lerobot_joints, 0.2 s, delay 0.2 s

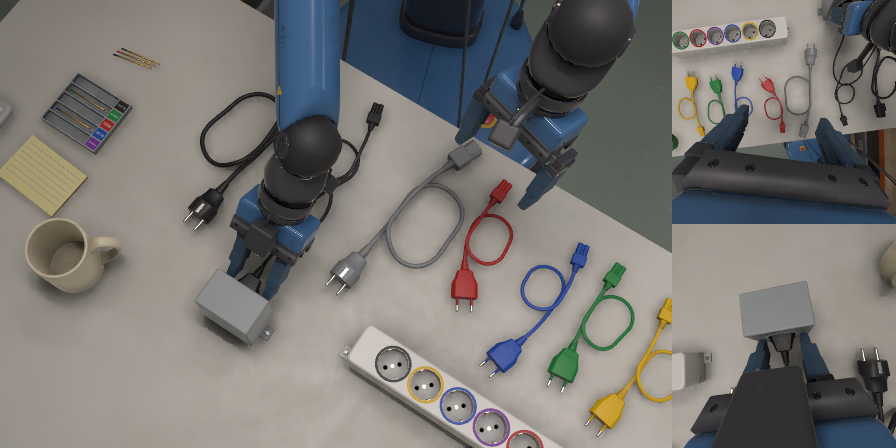R joints -15 28 38 -33 -38 55, 668 -132 852, 58 -19 -79, -31 -95 0, 45. L joints -9 5 112 6 -99 155, 508 127 1036, 29 -15 -95, -58 -81 -5, 94. Torso joints 831. Camera 908 46 1962, -29 -8 -95, -26 96 0
{"right_j1.pos": -15.3, "right_j2.pos": 27.9, "right_j3.pos": 38.0, "right_j4.pos": -33.1, "right_j5.pos": -38.0, "right_j6.pos": 54.8, "right_grip.pos": 47, "left_j1.pos": -8.6, "left_j2.pos": 5.1, "left_j3.pos": 111.7, "left_j4.pos": 6.2, "left_j5.pos": -98.7, "left_j6.pos": 154.5, "left_grip.pos": 100, "t1.pos": 830.8}

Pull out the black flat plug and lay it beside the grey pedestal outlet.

{"right_j1.pos": -15.2, "right_j2.pos": 28.8, "right_j3.pos": 36.4, "right_j4.pos": -33.6, "right_j5.pos": -37.5, "right_j6.pos": 55.8, "right_grip.pos": 0, "left_j1.pos": -8.7, "left_j2.pos": 5.3, "left_j3.pos": 111.4, "left_j4.pos": 6.1, "left_j5.pos": -98.7, "left_j6.pos": 154.6, "left_grip.pos": 100, "t1.pos": 830.7}
